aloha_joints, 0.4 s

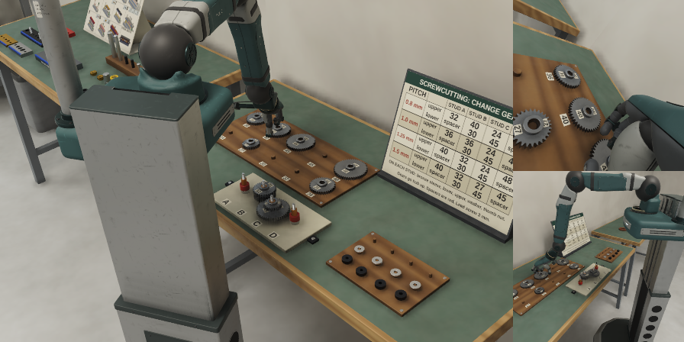R joints 0 81 87 -26 0, 628 17 63, 2 0 -100, 100 0 2, 23, tips 16 20 106, 17 73 107, 6 43 74. Torso joints 980. Base. Camera -1077 -696 1173, 75 35 -56, 36 -93 -9
[-0.003, 1.420, 1.516, -0.461, 0.001, 0.24, 0.016, 0.020, 0.106, 0.017, 0.073, 0.107, 0.006, 0.043, 0.074, 0.980, 0.000, 0.000, 0.000]

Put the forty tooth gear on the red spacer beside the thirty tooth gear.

[-0.037, 1.616, 1.055, -0.201, -0.002, 0.25, 0.016, 0.019, 0.106, 0.017, 0.073, 0.107, 0.006, 0.044, 0.073, 0.980, 0.000, 0.000, 0.000]
